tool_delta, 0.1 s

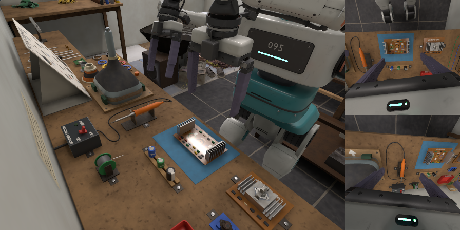R -47 353 696, -19 90 -39, 54 -24 -81, 128. L 103 308 450, 0 100 0, 68 0 -73, 128. Base. Camera 517, 0 63 78, 100 0 0

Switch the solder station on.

R492517496502494496500 L500500500 B500500500
